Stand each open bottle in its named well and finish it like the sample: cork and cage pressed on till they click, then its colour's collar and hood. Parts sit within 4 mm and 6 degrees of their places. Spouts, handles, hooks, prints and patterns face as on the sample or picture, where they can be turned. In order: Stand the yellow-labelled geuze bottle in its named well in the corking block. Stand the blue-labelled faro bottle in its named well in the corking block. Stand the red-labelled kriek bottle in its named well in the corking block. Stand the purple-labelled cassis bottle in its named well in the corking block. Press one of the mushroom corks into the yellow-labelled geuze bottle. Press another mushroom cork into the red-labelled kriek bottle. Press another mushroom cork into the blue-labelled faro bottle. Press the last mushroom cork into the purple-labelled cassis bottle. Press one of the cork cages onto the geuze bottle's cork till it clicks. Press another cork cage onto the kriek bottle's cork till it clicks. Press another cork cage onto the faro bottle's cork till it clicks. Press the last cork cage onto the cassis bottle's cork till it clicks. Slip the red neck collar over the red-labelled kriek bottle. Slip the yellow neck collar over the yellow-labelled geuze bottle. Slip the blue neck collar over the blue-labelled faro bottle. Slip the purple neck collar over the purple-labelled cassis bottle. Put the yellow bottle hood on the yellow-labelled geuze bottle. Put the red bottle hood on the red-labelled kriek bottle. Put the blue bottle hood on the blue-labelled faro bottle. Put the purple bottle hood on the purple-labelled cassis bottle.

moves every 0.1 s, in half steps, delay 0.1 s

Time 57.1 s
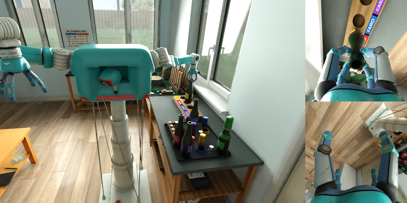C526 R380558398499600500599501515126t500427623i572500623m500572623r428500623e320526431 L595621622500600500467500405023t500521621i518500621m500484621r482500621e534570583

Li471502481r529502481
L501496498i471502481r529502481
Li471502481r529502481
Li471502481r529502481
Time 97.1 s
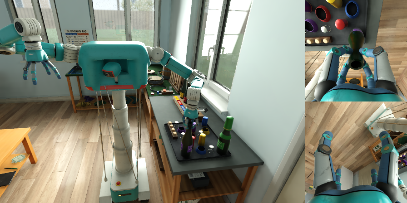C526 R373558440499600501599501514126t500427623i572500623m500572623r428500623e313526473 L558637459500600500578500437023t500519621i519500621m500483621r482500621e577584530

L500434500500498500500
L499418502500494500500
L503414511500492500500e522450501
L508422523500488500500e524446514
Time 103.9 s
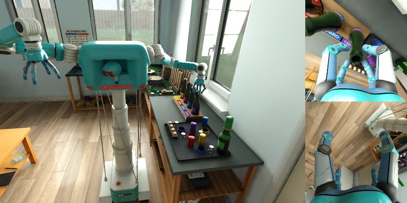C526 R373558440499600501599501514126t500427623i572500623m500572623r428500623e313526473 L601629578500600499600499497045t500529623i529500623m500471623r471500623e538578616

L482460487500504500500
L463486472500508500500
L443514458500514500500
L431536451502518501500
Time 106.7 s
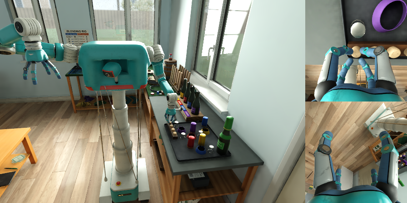C526 R373558440499600501599500514126t500427623i572500623m500572623r428500623e313526473 L541682539500600500581500441029t500522621i519500621m500479621r481500621e517605604

L500510500
Li508500503r492500503
hold
Lt500497501i498500501m500503501r502500501
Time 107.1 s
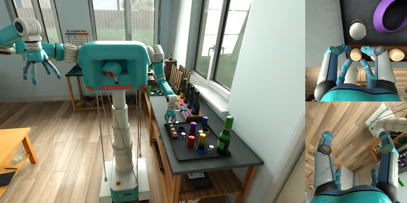C526 R373558440499600501599501514126t500427623i572500623m500572623r428500623e313526473 L541684539500600500581500441036t500525623i526500623m500475623r475500623e517605603

Lt500489500i489500500m500511500r511500500
Lt500494498i490500497m500509497r510500497
Lt500497500i497500500m500503500r503500500
Lt500495498i494500498m500507497r506500498
Lt500485493i480500490m500520490r519500490
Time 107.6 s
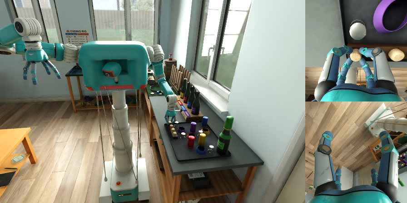C526 R373558440499600501599501514126t500427623i572500623m500572623r428500623e313526473 L541684539500600500581500441026t500519623i520500623m500480623r480500623e517605603

Lt500477487i468500480m500532479r531500480
Lt500475484i466500475m500535475r533500476
Li467500476
Lr532500477
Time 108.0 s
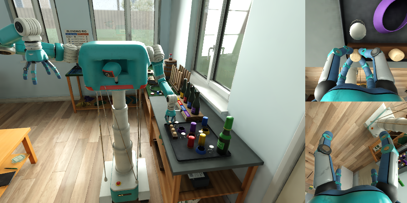C526 R373558440499600501599501514126t500427623i572500623m500572623r428500623e313526473 L541684539500600500581500441022t500517622i518500622m500482623r483500622e517605603

hold
Lt500477485
hold
L499494502
L499476502
L502452501
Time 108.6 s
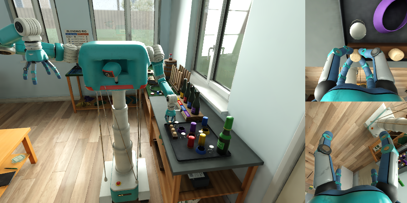C526 R373558440499600501599501514126t500427623i572500623m500572623r428500623e313526473 L540682539500600500581500441022t500517622i518500622m500482623r483500622e517604604

L502428501
L506410506e504476521
L518410529
L533418551
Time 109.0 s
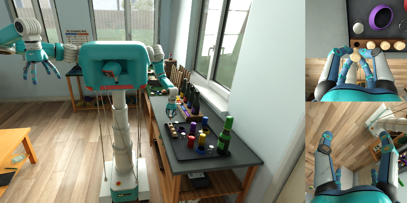C526 R373558440499600501599501514126t500427623i572500623m500572623r428500623e313526473 L542664542500600500581500441022t500517622i518500622m500482623r483500622e518598610

L541430569
L547440580
L548450585e480428544
L546454589e443460527
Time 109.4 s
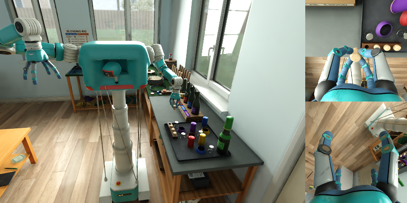C526 R373558440499600501599501514126t500427623i572500623m500572623r428500623e313526473 L552651559500600500580500441022t500517622i518500622m500482623r483500622e517582621

L541458593e415498507
L538460595e421514494
L537462597e442510492
L539462598e465506494
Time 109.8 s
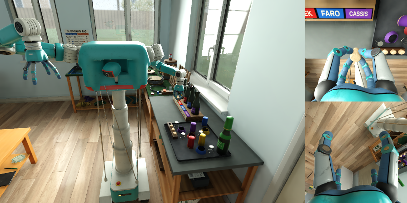C526 R373558440499600501599500514126t500427623i572500623m500572623r428500623e313526473 L561642579500600500581500441022t500517622i518500622m500482623r483500622e502582621

L537462597e477510492
L534460598e486518488
L534458598502500501500e500522488
L532458597e513506498
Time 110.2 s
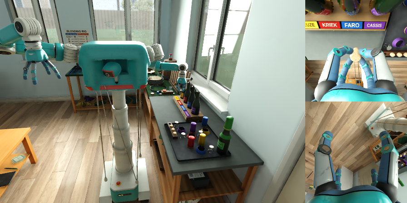C526 R373558440499600501599500514126t500427623i572500623m500572623r428500623e313526473 L569634601500600500581500441022t500517622i518500622m500482623r483500622e498585619

L532456597500500500500e520494505
L531456596e527488509
L531456596e530474517
L531454598e534460522
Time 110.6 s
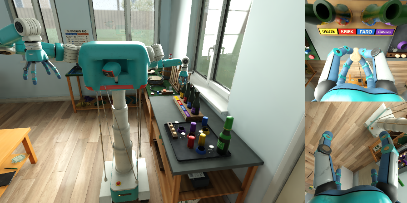C526 R373558440499600501599500514126t500427623i572500623m500572623r428500623e313526473 L576625622500600500581500441022t500517622i518500622m500482623r483500622e504582621

L531454598e539458520
L532456597e548466513
L535456596e557470509
L536460594e564472504
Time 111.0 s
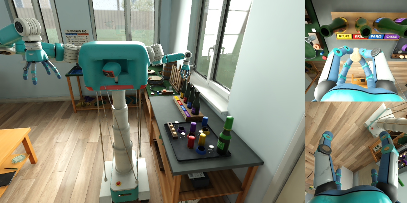C526 R373558440499600501599500514126t500427623i572500623m500572623r428500623e313526473 L583615644500600500581500441022t500517622i518500622m500482623r483500622e514574625

L536466587e569472500
L530474572e564472497
L518488549502500501500e546482496
L509498528
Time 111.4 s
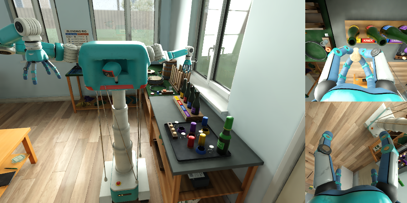C526 R373558440499600501599501514126t500427623i572500623m500572623r428500623e313526473 L589610659500600500580500441022t500517622i518500622m500482623r483500622e527568624

L503502511
L501500503
hold
hold
hold
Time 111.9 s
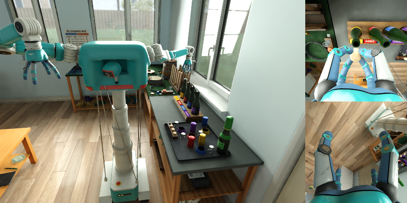C526 R373558440499600501599501514126t500427623i572500623m500572623r428500623e313526473 L590611661500600500581500441022t500517622i518500622m500482623r483500622e528567624

hold
hold
L502500501
hold
L500498500i467499476r532499478
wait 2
L496512500
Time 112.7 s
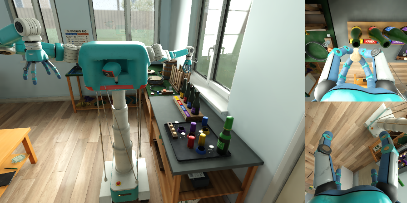C526 R373558440499600501599501514126t500427623i572500623m500572623r428500623e313526473 L590611661500600500581500441022t500517622i518500622m500482623r483500622e529567624

L493526501
L493534501
L497538501
L500540500
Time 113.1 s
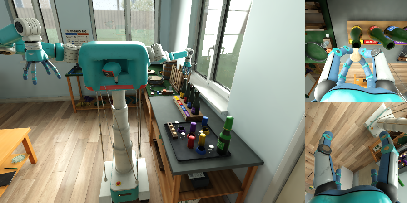C526 R373558440499600501599500514126t500427623i572500623m500572623r428500623e313526473 L589618661500600500581500441022t500517622i518500622m500482623r483500622e527571623

L501538498
L500534500
L500530500
L498522499
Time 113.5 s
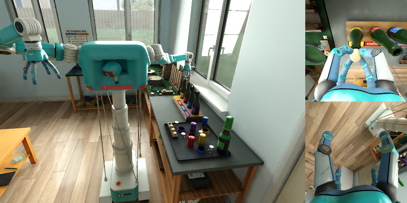C526 R373558440499600501599501514126t500427623i572500623m500572623r428500623e313526473 L589626661500600500581500441022t500517622i518500622m500482623r483500622e528574622

L499514502
L499520502i467499477r532499478
L497524501i467499477r532499478e504516493
L497530501
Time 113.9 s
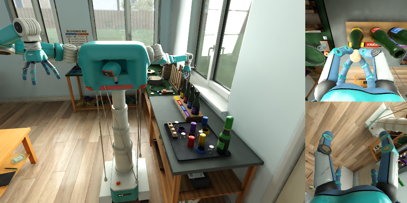C526 R372559439500600501599500514126t500427623i572500623m500572623r428500623e313526473 L589627661501600501580500441021t500516622i518500622m500482622r483500622e528574621

L497534501
L497532501
hold
hold
L497516501t500488494i482500491m500519491r518500491
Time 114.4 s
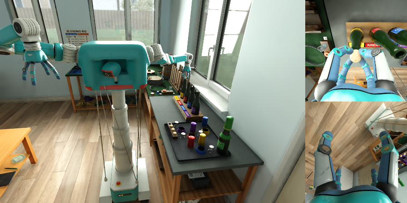C526 R372559439500600501599500514126t500427623i572500623m500572623r428500623e313526473 L589627661501600501580500440021t500516622i517500622m500482622r483500622e529575621

L497502501t500501500i499500500m500501500r501500500
L497500501t500501500i501500500m500499500r499500500
L498500499t500502500i502500500m500498500r498500500
L498496499t500503500i503500500m500497500r497500500
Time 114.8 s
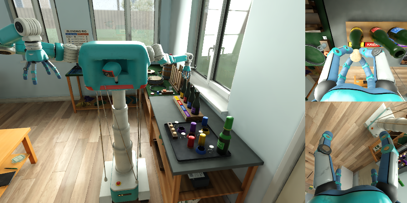C526 R373558440499600500599501514126t500427623i572500623m500572623r428500623e313526473 L589627661500600500581500441026t500519622i520500623m500480623r481500622e528574622

L500490500t500508500i508500500m500492500r492500500
L500472500t500509500i510500500m500492500r491500500
L500456500i507500500
L496458491t500503501r496500501
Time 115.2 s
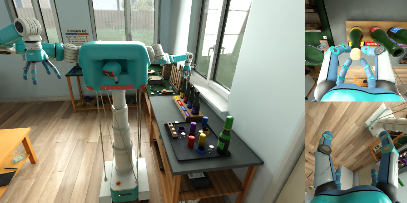C526 R373558440499600500599501514126t500427623i572500623m500572623r428500623e313526473 L589623661500600500581501441041t500527622i527500623m500473623r474500622e527572623

L495468476e482506503
L486486453500498500500e466526499
L478502425m500499500e450540495
L472512408e447548488
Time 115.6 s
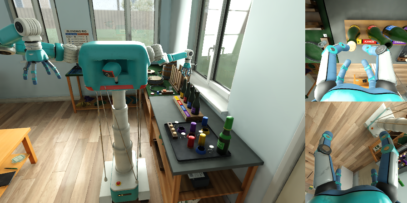C526 R373558440499600500599501514126t500427623i572500623m500572623r428500623e313526473 L587618653500600501581501441044t500529623i529500623m500471623r471500623e520576623

L470518400e451554481
L472520396500498500500
L473522395
L473520395497498501500e469546473
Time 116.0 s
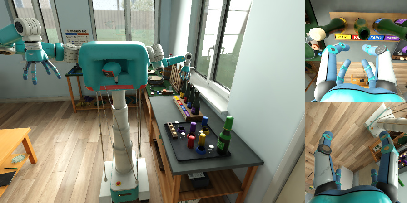C526 R373558440499600500599501514126t500427623i572500623m500572623r428500623e313526473 L580622631500600501582501442045t500529623i529500623m500471623r471500623e510587618

L473520395e477548468
L476522397e478542469
L475524398500498500500e478522483
L475524398e482516487
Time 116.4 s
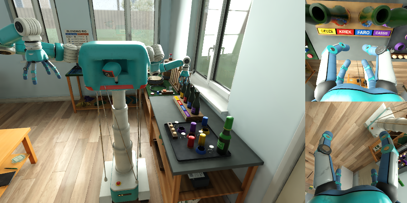C526 R373558440499600500599501514126t500427623i572500623m500572623r428500623e313526473 L574627608500600500582500443045t500529623i529500623m500471623r471500623e504595613

L475524398e490512490
L476528397e495518485
L475532398500498500500e500516488
L475534398e508510491
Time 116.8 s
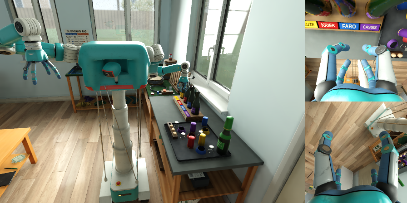C526 R373558440499600500599501514126t500427623i572500623m500572623r428500623e313526473 L569634585500600501583500444045t500529623i529500623m500471623r471500623e503599610

L475532403e517510491
L475536403498498499500e525512489
L474538400e532516488
L470540403500498500500e541512489
